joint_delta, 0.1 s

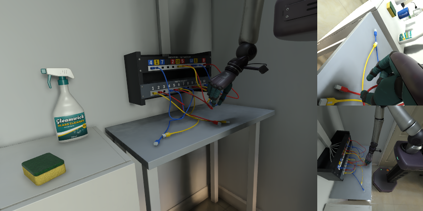R joints 31 63 10 118 -90 -33 -33, 406 1 878, 35 -1 -94, 0 100 -1, 11, tips 15 28 124, 15 65 126, 6 44 74, -10 40 66, -22 39 60. Torso joints 851. Base. Camera -40 586 1031, 82 -53 -20, -56 -83 -8

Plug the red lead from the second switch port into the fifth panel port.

R499560471443412466467499t500500500i500500500m500500499r500500500l500500499 B500500500
